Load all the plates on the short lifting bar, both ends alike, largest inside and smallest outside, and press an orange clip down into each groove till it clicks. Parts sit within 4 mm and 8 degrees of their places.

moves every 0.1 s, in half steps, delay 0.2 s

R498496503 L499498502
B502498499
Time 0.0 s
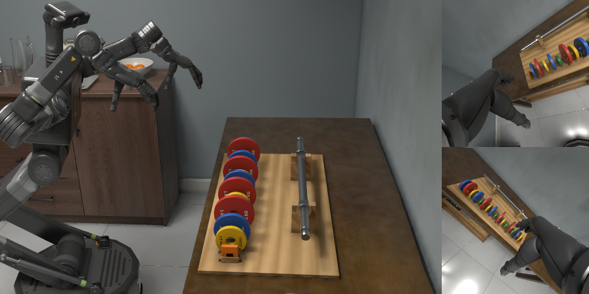C525 R436637619500600500600500507096t515488623i521606624m504606625r487607622l472604602e356639598 L463660727500600500400500492096t515512623i521394624m504394625r487393622l472396602e424633801

L496498502 B506492497
B513484494
R503502495 B519476491
R506504494 B525468488
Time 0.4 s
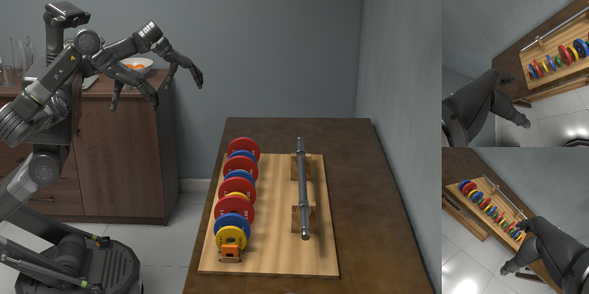C525 R437636616500600500600500507096t515488623i521606624m504606625r487607622l472604602e358639595 L465659724500600500400500493096t515512623i521394624m504394625r487393622l472396602e427633797

B529462485
B533457483
B536453482
B539450481
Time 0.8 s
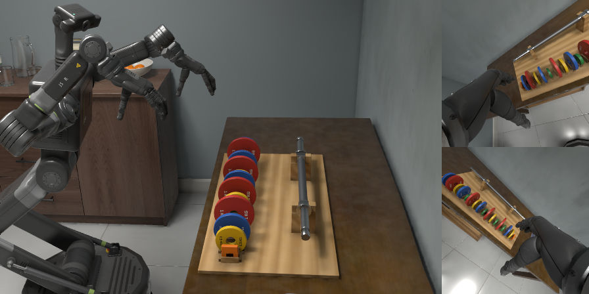C525 R446637596500600500600500502096t515488623i521606624m504606625r487607622l472604602e366639579 L479660702500600500400500498096t515512623i521394624m504394625r487393622l472396602e444633777

B540448480
B541447480
B540448480
B538450481
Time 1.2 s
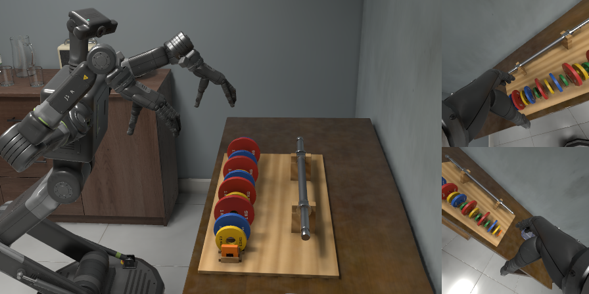C525 R457637568500600500600500496096t515488623i521606624m504606625r487607622l472604602e375639556 L496660672500600500400500504096t515512623i521394624m504394625r487393622l472396602e465633749

B536454482
B533458484
B528464486
B523470488
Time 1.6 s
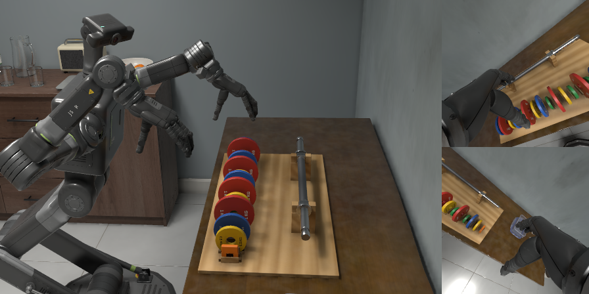C525 R465637541500600500600500491096t515488623i521606624m504606625r487607622l472604602e383639534 L510660643500600500400500510096t515512623i521394624m504394625r487393622l472396602e484633723

B518477491
B513484494
B507492497
hold
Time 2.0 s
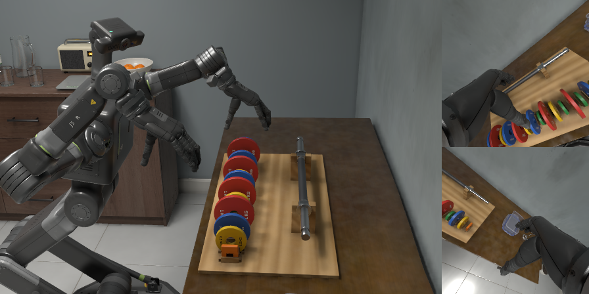C525 R468637527500600500599500488096t515488623i521606624m504606625r487607622l472604602e386639523 L517660628500600500401500512096t515512623i521394624m504394625r487393622l472396602e492633709

hold
hold
hold
hold
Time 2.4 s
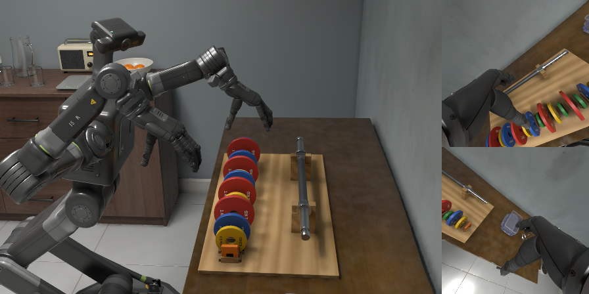C525 R468637528500600500599500488096t515488623i521606624m504606625r487607622l472604602e386639522 L517659628500600500401500512096t515512623i521394624m504394625r487393622l472396602e493633708

hold
hold
hold
R498496503
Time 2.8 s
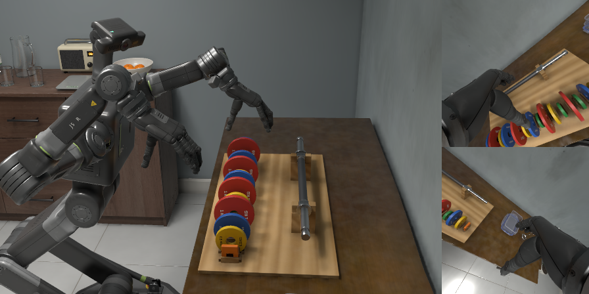C525 R469637527500600500599500487096t515488623i521606624m504606625r487607622l472604602e386639522 L517660627500600500401500512096t515512623i521394624m504394625r487393622l472396602e493633707

Lr500503501
Li501500500m501500500r500525500l501510505
Li502500500m502500500r501555484l504540505
Li502500500r502559458l507562483
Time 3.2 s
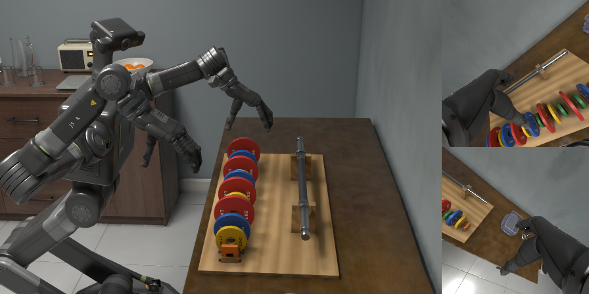C525 R469637527500600500599500488096t515488623i521606624m504606625r487607622l472604602e386639522 L517660628500600500401500512096t515512623i521394624m504394625r487401623l472398603e493633707

Lr502538446l506552457
Lr502512462l503524456
Ll500502474
Ll500500493
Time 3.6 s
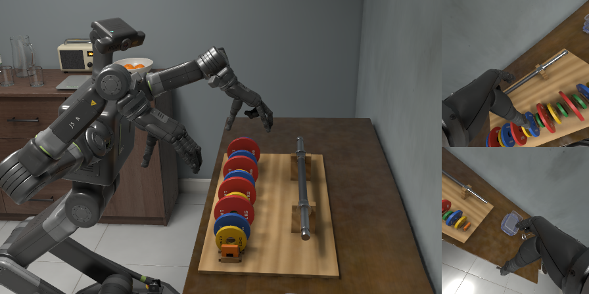C525 R469637527500600500599500488096t515488623i521606624m504606625r487607622l472604602e386639522 L517660628500600500401500512096t515512623i523394624m506394625r490460570l479462570e493633707

Lr500500499l501500498
Rr500498500 Ll501500498
Ri501500500m501500500r500475500l501490505
Ri502500500m502500500r501445484l504460505
Ri502500500r502441459l507438483
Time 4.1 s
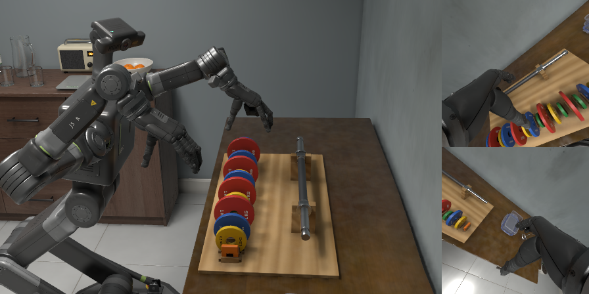C525 R469637527500600500599500488096t515488623i521606624m504606625r487600622l472602603e386639522 L517660628500600500401500512096t515512623i523394624m506394625r490460567l479461561e493633707

Rr502462446l506448457
Rr501487462l503476456
Rr501499484l500498473
Rl500501491
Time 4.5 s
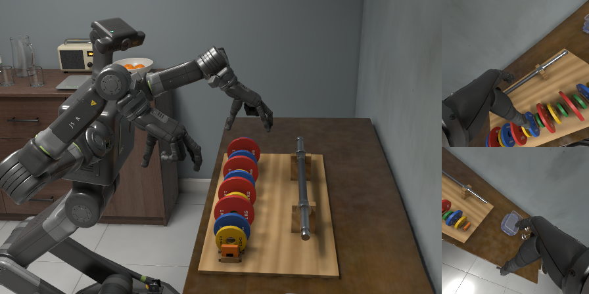C525 R469637527500600500599500488096t515488623i523606624m506606625r489540570l479538570e386639522 L517660628500600500401500512096t515512623i523394624m506394625r490460567l479461560e493633707

Rr500500499l500501497
Rr500500499l501500499 L497500501499500502500
L494502499498502503500
L489506498496504507500
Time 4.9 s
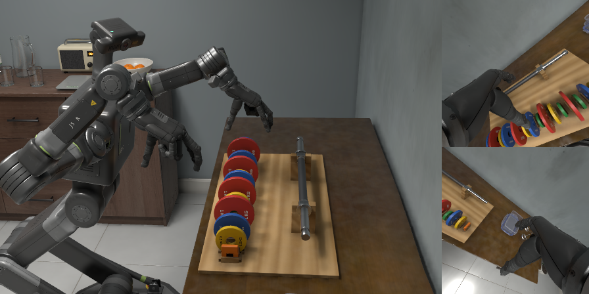C525 R469637527500600500599500488096t515488623i523606624m506606625r490540567l478539560e386639522 L517660627499600500401499512096t515512623i523394624m506394625r490460567l479461560e493634707

L484510495491504511500e501502510
L480512495488506516500e502504513
L475512492486508520500e502504513
L468514490483508525500e503510514
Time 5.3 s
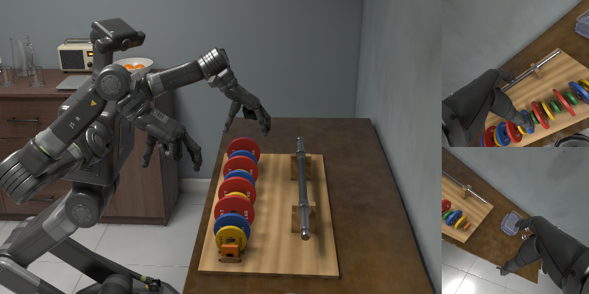C525 R469637527500600500599500488096t515488623i523606624m506606625r490540566l479539560e386639522 L514662626491599494402492516096t515512623i523394624m506394625r490460567l479461560e493635709

L461514488480508530500e504514516
L455510485478508533500e503512523
L448506485476508537500e503514523
L445500486471508541500e505520524
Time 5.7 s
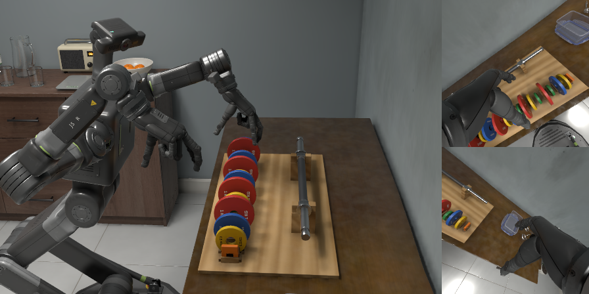C525 R469637527500600500599500488096t515488623i523606624m506606625r490540566l479539560e386639522 L505665622470594482406475525096t515512623i523394624m506394625r490460567l479461560e494637714

L441490486468506546500e503520530
L439482489468502551500e502522532
L439470489464500556500e501522533
L442458491462498559500e500524535
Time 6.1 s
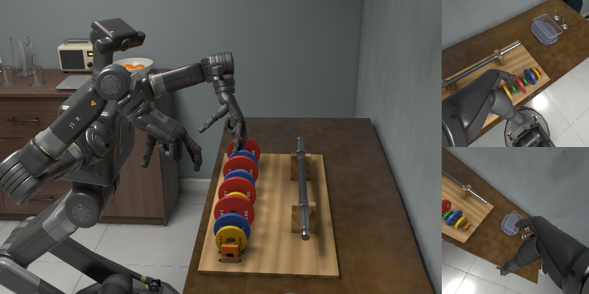C525 R469637527500600500599500488096t515488623i523606624m506606625r490540566l479539560e386639522 L492663618441572465420452536096t515512623i523394624m506394625r490460567l479461560e495641720

L448444497460494563500e499526537
L458430500461490565500e497526540
L471422506462488571500e495528539
L488412512462486575500e493530543
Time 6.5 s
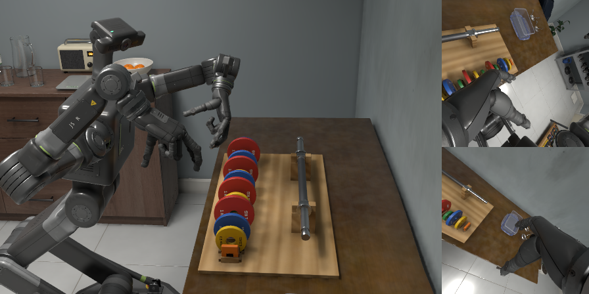C525 R469637527500600500599500488096t515488623i523606624m506606625r490540566l479539560e386639522 L480650615420527447445434550096t515512623i523394624m506394625r490460567l479461560e494647729

L508408519463482578500e492528542
L530410525466478580500e489530545
L551414532469474584500e487528546
L571426540471472588500e484530546
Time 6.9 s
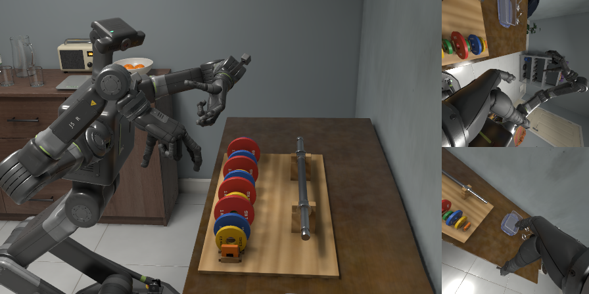C525 R469637527500600500599500488096t515488623i523606624m506606625r490540566l479539560e386639522 L482629618430466437478427564096t515512623i523394624m506394625r490460567l479461560e492652738

L588442548474470587500e482530545
L603460554477468589500e480528546
L616480560481466591500e478526545
L621500567482466592500e477524542
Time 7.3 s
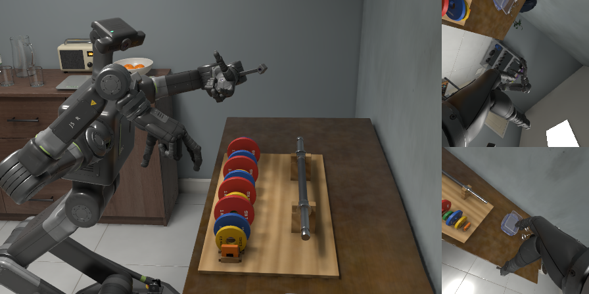C525 R469637527500600500599500488096t515488623i523606624m506606625r490540566l479539560e386639522 L502614628483423438507436577096t515512623i523394624m506394625r490460567l479461560e488658748

L623524575486466594500e474522543
L614546578490466592500
L602566582492466591500e472516539
L584584582495468590500e470516538
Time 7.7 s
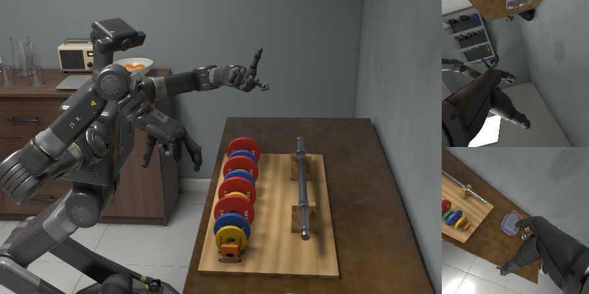C525 R469637527500600500599500488096t515488623i523606624m506606625r490540566l479539560e386639522 L534621646558434453525459588096t515512623i523394624m506394625r490460567l479461560e482662757

L564598580499472588500e470514535
L543606579498474585500e470510535
L526608581501476584500e470508535
L509600582501476580500e470506531
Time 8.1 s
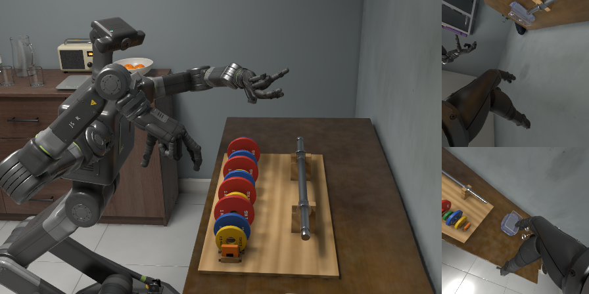C525 R469637527500600500599500487096t515488623i523606624m506606625r490540566l479539560e386639522 L547642661592477468527476593096t515512623i523394624m506394625r490460567l479461560e476665766

L495586583501478577500e468500530
L480576584502478575500e469498528
L468562581503480569500e474496524
L458550575503482565500e474496524
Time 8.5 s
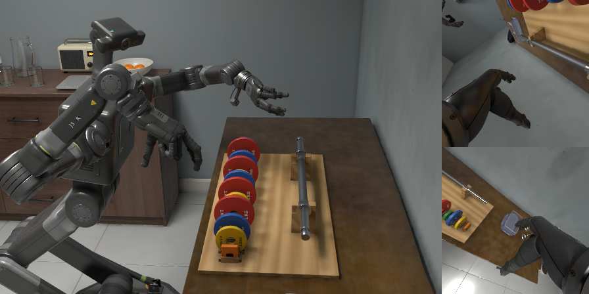C525 R469637527500600500599500488096t515488623i523606624m506606625r490540566l479539560e386639522 L547664679593533484521490597096t515512623i523394624m506394625r490460567l479461560e469666772

L451536566502486559500e473494521
L446526559500490554500e475494518
L445520553501492549500e479494515
R499500502 L444516548501494545500e480496514
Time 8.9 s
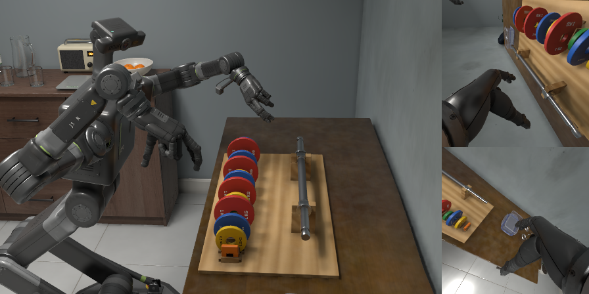C525 R469637527500600500599500487096t515488623i523606624m506606625r490540566l479539560e386639522 L536674694571570493514496599096t515512623i523394624m506394625r490460567l479461560e463665777

L449506539501496538500
L452502534501498533500
L458500528502500527500
L463498522503500523500
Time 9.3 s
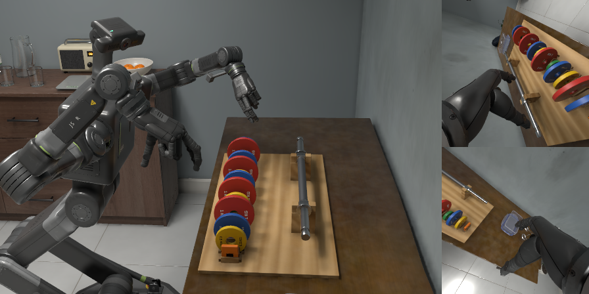C525 R469637527500600500599500487096t515488623i523606624m506606625r490540566l479539560e386639522 L523677703548588495511499599096t515512623i523394624m506394625r490460567l479461560e458664781

L471498518501500517500
L480496514500500512500
L488498509500500507500
hold
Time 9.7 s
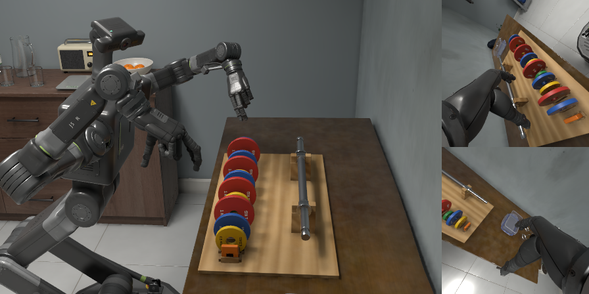C525 R469637527500600500599500488096t515488623i523606624m506606625r490540566l479539560e386639522 L516677707535594496511500599096t515512623i523394624m506394625r490460567l479461560e456663782

hold
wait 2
R502504501500498500500
R507516500503496499500
R514532499505492499500e510532492
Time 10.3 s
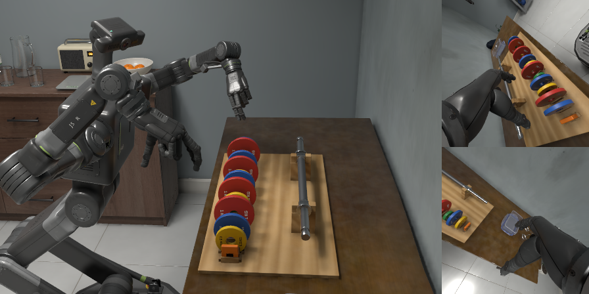C525 R469637527500600500599500488096t515488623i523606624m506606625r490540566l479539560e387640522 L516677707534594496511500599096t515512623i523394624m506394625r490460567l479461560e456663782

R522548502507488500500e515540490
R533560508507482500500e523552488 L500498500
R543568518507476497500e534564486
R554576535507470497500e548572489
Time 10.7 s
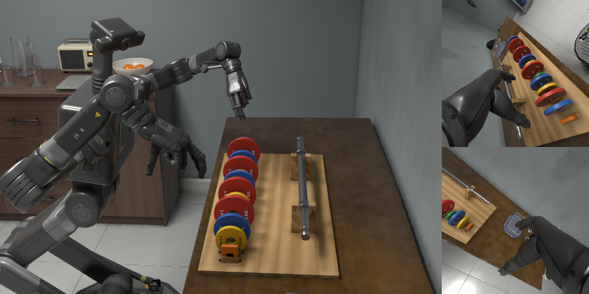C525 R472646527500600504600500495096t515488623i523606624m506606625r490540566l479539560e390649520 L516677707534594496511500599096t515512623i523394624m506394625r490460567l479461560e456663782

R565578555507464497500
R575578577506460494500e579574500
R579566601501454491500e586566507
R583560626497448489500e597558516
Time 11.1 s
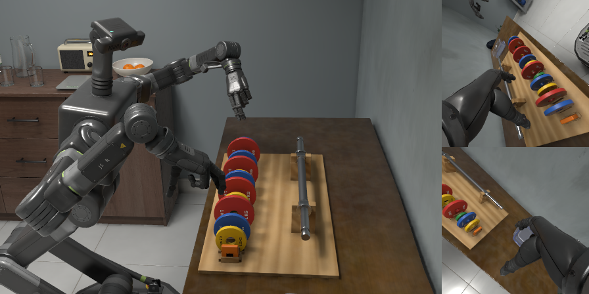C525 R485663537500600510598498519096t515488623i523606624m506606625r490540566l479539560e403665518 L516677707534594496511500599096t515512623i523394624m506394625r490460567l479461560e456663782

R577546644497444486500e606546526
R569534662493440484500e611534533
R555522670488440481500e611520541
R541512673485440479500e610508549
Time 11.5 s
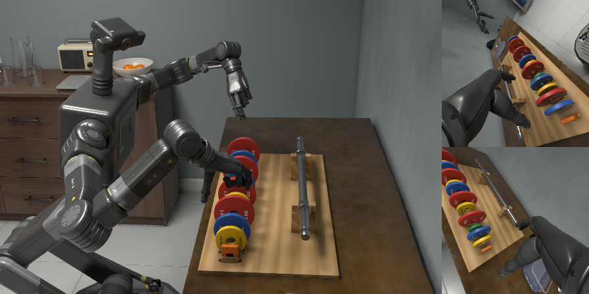C525 R502675565505599509583491556096t515488623i523606624m506606625r490540566l479539560e426675524 L516677707534594496511500599096t515512623i523394624m506394625r490460567l479461560e456663782

R524504670485442479500e602494552
R510500659485446479500e591484554
R498500641485452479500e578480553
R488500621483456481500e566476549
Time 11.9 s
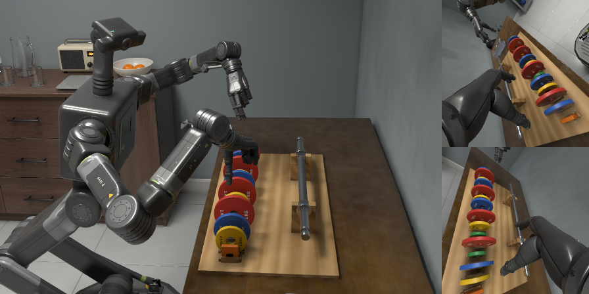C525 R511678601517599502549490587096t515488623i523606624m506606625r490540566l479539560e449674535 L516678707534594496511500599096t515512623i523394624m506394625r490460567l479461560e456663782

R484504600484464484500e553476543
R485502575489472487500e540480535
R485500552492478490500e527484525
R489500531494486494500e516492516
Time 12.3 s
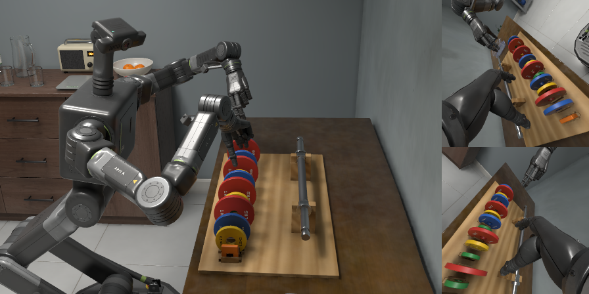C525 R509678626530595496520498598096t515488623i523606624m506606625r490540566l479539560e461669545 L516678707534594496511500599096t515512623i523394624m506394625r490460567l479461560e456663782

Re506496506
R497498501
hold
hold
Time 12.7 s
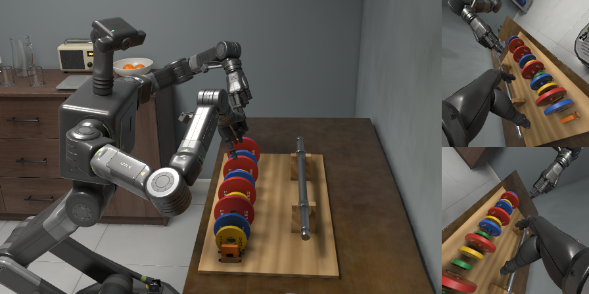C525 R508678632534594496511501599096t515488623i523606624m506606625r490540566l479539560e463667547 L516678707534594496511500599096t515512623i523394624m506394625r490460567l479461560e456663782

hold
hold
R497498498
R495496497
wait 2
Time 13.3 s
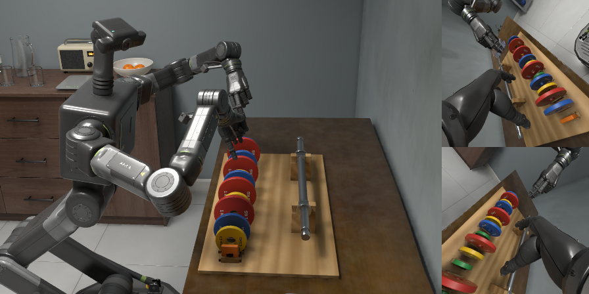C525 R508678632534594496511500599096t515488623i523606624m506606625r490540566l479539560e463667547 L516678707534594496511500599096t515512623i523394624m506394625r490460567l479461560e456663782

hold
R499504497t500504501i500493501m500496500 L498502499t500496501i500507501m500504500
R498508499t500510501i500487501m500490500 L498508499t500490501i500513501m500510500
R497514498t500511501i501486501m500488500 L498514499t500489501i501514501m500512500
R497520498501500498500t500513500i501488500m500488500 L498518499t500487500i501512500m500512500
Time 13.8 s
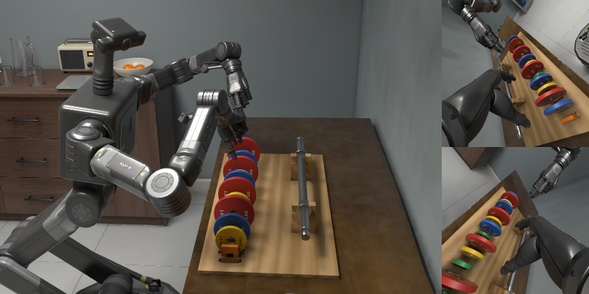C525 R508679632534594496511500599093t515492624i523598625m506602625r490540566l479539560e463668547 L516679707534594496511500599093t515508624i523402625m506398625r490460567l479461560e456663782

R498526499t500512500i500489500m500488500 L498526499t500488500i500511500m500512500
R498530499t500513500i500489500m500488500 L498530499t500487500i500511500m500512500
R498532499t500513500i500489500m500488500 L500532500t500487500i500511500m500512500
R498532499t500512500i500488500m501488500 L500532500499500502500t500488500i500512500m500512500
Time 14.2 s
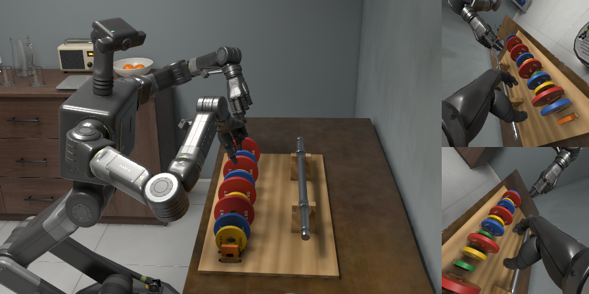C525 R508685632534594496511500599062t515508624i524583626m506586625r490540566l479539560e462671546 L516684708534594496511500599061t515492624i524417626m506414625r490460567l479461560e454664783

R498528499t500510500i500488500m501488500 L498528499t500490500i500512500m500512500
R496526500t500509500i500489500m500488500 L497526501t500491500i500511500m500512500
R496524500t500509500i500494500m500493500 L498524499t500491500i500506500m500510500
R498522499t500508500i500496500m500495500 L498520499t500492500i500504500m501505500
